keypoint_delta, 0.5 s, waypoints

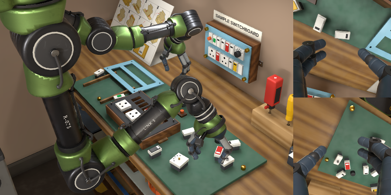R 135 840 848, 0 100 0, -91 0 42, 56, tips 0 -37 146, 12 36 147, -12 36 147. L 65 861 1361, 0 100 0, -81 0 59, 57, tips 0 38 145, 12 -37 147, -12 -37 147. Base. Camera 1006, -3 59 81, 100 6 0

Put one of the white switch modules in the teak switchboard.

R500501500504501499496500503 L499578500504500498496501502t500500500i500500500m500500500 B500500500
